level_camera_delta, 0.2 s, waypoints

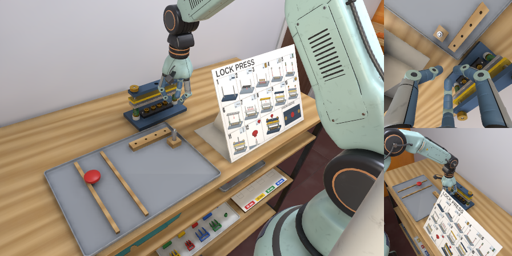R -12 472 716, -1 100 1, -73 -1 68, 24, tips 0 -20 147, 17 10 146, -17 10 146. Base. Camera 612, 6 64 77, 100 -9 0

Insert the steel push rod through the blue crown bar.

R502509468499454499501t500500500i500500500m500500500 B500500500
